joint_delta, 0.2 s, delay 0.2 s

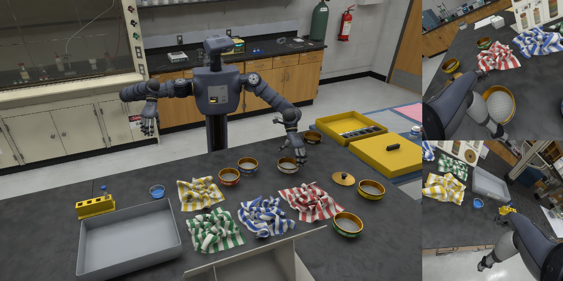R joints 81 83 -55 127 -106 92 -124, 440 -369 223, 0 0 -100, 96 -27 0, 96, tips 15 -12 123, 21 106 124, 4 106 125, -13 107 122, -28 104 102. L joints 40 46 -25 102 41 -81 54, 611 301 73, 11 -28 -96, -93 -36 0, 96, tips 15 26 115, 21 -120 115, 4 -121 116, -13 -121 113, -28 -117 92. Torso joints 684. Base. Camera 1709 -149 899, -85 5 -52, 9 99 -5

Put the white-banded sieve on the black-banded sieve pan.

L488500500500494511502500t500500500i500500500m500500500r500500501l500501500
